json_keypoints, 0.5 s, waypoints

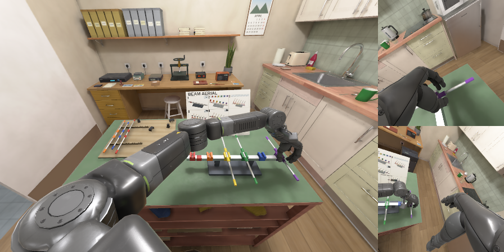R 445 -132 519, 0 0 -100, 100 0 0, 96, tips 15 -12 123, 21 106 124, 4 106 125, -13 107 122, -28 104 102. L 603 -55 99, -14 -12 -98, -63 78 -1, 24, tips 14 -28 125, 24 -66 125, 6 -67 125, -10 -41 63, -21 -39 58. Base. Head 38 36. Camera 76 53 556, 62 50 -61, 62 -79 -2
{"right": {"points": [444.6, -131.6, 639.2, 386.7, -131.7, 519.2, 502.7, -131.6, 519.3], "thumb": [14.9, -12.0, 123.1], "index": [21.1, 105.6, 124.2], "middle": [3.9, 106.3, 125.3], "ring": [-12.5, 106.7, 121.6], "little": [-28.2, 104.3, 102.2]}, "left": {"points": [619.6, -40.2, 217.3, 589.5, -37.7, 99.1, 617.0, -71.8, 99.5], "thumb": [14.3, -27.7, 124.7], "index": [24.1, -66.1, 125.4], "middle": [6.5, -66.9, 125.3], "ring": [-10.3, -41.1, 62.9], "little": [-21.4, -39.2, 57.7]}, "base": [0.0, 0.0, 0.000], "head": [0.665, 0.630]}

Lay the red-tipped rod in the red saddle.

{"right": {"points": [444.6, -131.7, 639.1, 386.8, -131.9, 519.0, 502.8, -131.8, 519.2]}, "left": {"points": [619.0, -39.5, 277.3, 588.7, -36.8, 159.2, 616.5, -71.1, 159.5], "thumb": [15.3, -26.9, 124.7], "index": [24.0, -66.5, 125.4], "middle": [6.5, -67.0, 125.3], "ring": [-10.2, -40.0, 65.7], "little": [-20.6, -39.2, 58.5]}, "base": [0.1, -0.1, 0.000]}
